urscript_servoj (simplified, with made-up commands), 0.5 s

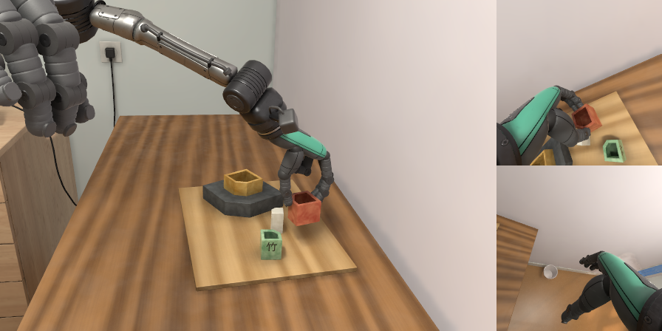R joints 130 17 -79 89 -97 99 -110, 496 32 1181, 0 0 -100, 100 0 0, 96, tips 15 -12 123, 21 106 124, 4 106 125, -13 107 122, -28 104 102. L joints -41 124 30 78 82 -48 65, 619 505 904, 0 -1 -100, -76 -65 1, 40, tips 15 -19 125, 24 -74 125, 7 -74 126, -9 -40 58, -21 -40 53. Torso joints 197. Base. Camera 724 -172 1252, -27 88 -40, 95 30 3
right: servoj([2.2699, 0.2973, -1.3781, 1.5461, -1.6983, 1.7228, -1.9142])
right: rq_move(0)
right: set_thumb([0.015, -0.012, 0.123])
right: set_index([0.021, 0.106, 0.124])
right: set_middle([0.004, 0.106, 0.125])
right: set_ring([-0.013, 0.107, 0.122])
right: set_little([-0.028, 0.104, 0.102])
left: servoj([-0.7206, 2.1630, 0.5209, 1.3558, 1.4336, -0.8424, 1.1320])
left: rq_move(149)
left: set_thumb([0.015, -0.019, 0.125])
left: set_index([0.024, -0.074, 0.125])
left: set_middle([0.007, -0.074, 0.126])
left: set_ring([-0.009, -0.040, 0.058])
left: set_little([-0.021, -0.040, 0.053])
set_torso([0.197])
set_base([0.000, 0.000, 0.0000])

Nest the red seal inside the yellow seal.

right: servoj([2.2700, 0.2984, -1.3778, 1.5483, -1.6983, 1.7230, -1.9131])
left: servoj([-0.6410, 2.2101, 0.4327, 1.3537, 1.4393, -1.2781, 1.7621])
left: rq_move(188)
left: set_thumb([0.018, -0.051, 0.115])
left: set_index([0.022, -0.057, 0.121])
left: set_middle([0.006, -0.057, 0.120])
left: set_ring([-0.010, -0.041, 0.057])
left: set_little([-0.021, -0.041, 0.051])
set_base([0.000, 0.000, -0.0004])
